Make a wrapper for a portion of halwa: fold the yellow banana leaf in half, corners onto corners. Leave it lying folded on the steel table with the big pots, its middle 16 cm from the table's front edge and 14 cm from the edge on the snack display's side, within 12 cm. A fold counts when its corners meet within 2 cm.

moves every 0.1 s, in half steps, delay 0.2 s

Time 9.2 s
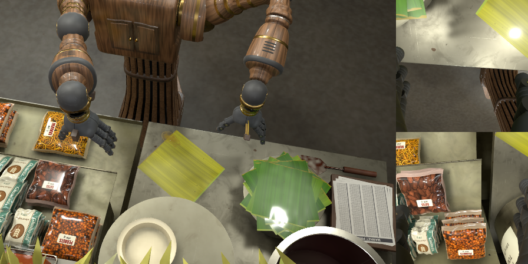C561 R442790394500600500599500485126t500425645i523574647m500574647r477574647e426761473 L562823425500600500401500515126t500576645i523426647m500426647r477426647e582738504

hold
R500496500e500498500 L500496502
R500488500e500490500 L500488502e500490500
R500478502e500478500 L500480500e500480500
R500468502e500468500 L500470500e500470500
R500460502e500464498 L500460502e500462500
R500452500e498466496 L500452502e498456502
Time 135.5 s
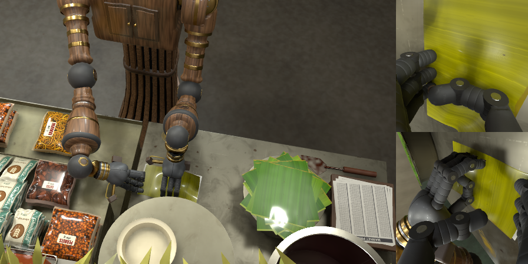C561 R484848390589545504454588510038t500517624i523570648m500573647r477574647e423821472 L505867391495593463514537592000t500478611i523461646m500460646r477460647e519857485

L500518498508500499500
L502498498
L508480497t500500501
L527474493
L543482494500500500500t500500502
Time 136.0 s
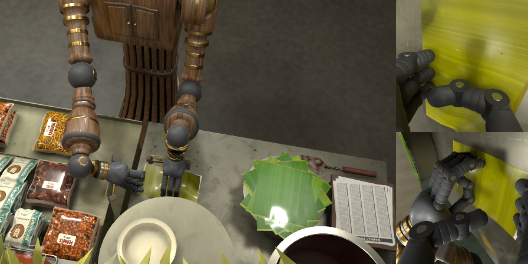C561 R484848389589545504454588511037t500517624i523569649m500572647r477574647e423821472 L505866391495593465514536592000t500478609i523462646m500461647r477461647e519856484

L541502496500500500500
L528520497502500500500
L515532496t500500499
L502534496t500500498
L500528500
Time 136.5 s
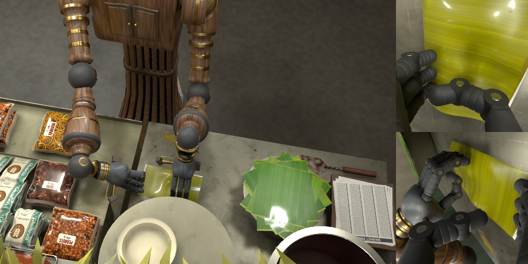C561 R484848389589546504454588510037t500517624i523569648m500572647r477574647e423821472 L514866390495594466514535593000t500478611i523462646m500462647r477462647e528855483

hold
hold
L502520498
L504498498t500500501
L508480497
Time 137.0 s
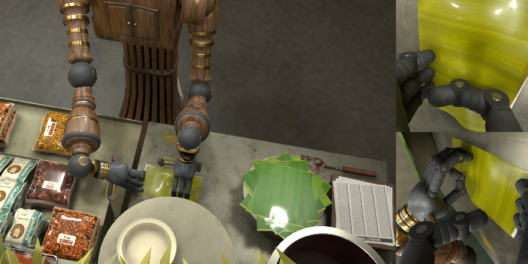C561 R484848390589545504454588510038t500517624i523570648m500573647r477574647e423821472 L514867390494593463514538591001t500478609i523461646m500460646r477459646e529856484

L525474495t500500501
L537482496500500500500t500500502
L536502498500500500500t500500501
L526520497t500500499
L513532495502500500500
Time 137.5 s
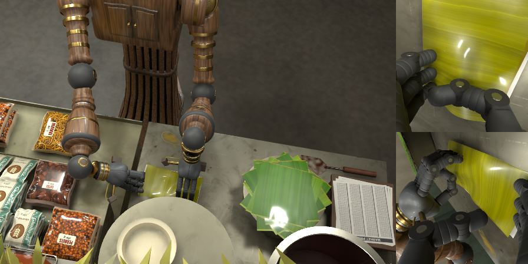C561 R484848389589545504454588511037t500517624i523568649m500572647r477574647e423821472 L520864389495593465514536592000t500478611i523462646m500462647r477462647e535854482

L504534496
L502528500
hold
L500524498
L500518498t500500501
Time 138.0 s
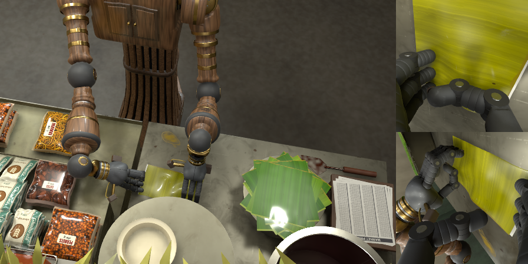C561 R484848390589545504455589510038t500517624i523570648m500573647r477574647e423821472 L522867388494593463514538592001t500478609i523460646m500459646r477459647e537855484

L502498498
L500474498506500499500t500500501
L484452502496500500500t500500502
L465442512488500501500t500500501
L450442521486500503500t500500499
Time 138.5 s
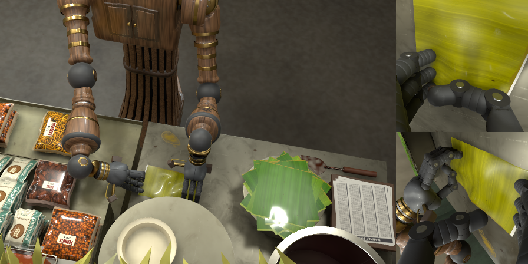C561 R484848389589546504454588511037t500517624i523568649m500572647r477574647e423821472 L521862388494593463514538591000t500478610i523462646m500461647r477462647e536854482

L437448522486500503500
L434464519488500501500
L442480516490500501500
L467490509
L492496503
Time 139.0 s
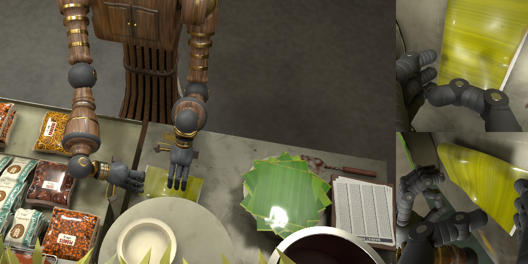C561 R484848389589546504454588510037t500517624i523569648m500572647r477574647e423821472 L507851393493587452514549586000t500478609i523462646m500462647r477462647e519857485

Lt500500501
hold
Lt500500501
Lt500500502
Lt500500501
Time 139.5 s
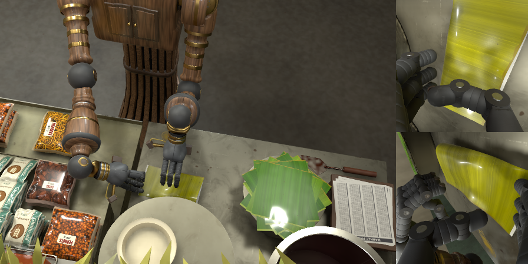C561 R484848389589546504454588510037t500517624i523569648m500572647r477574647e423821472 L504850394493587451514550586000t500478610i523462646m500462647r477462647e518857486

Lt500500499
hold
hold
hold
L508512519500504500500
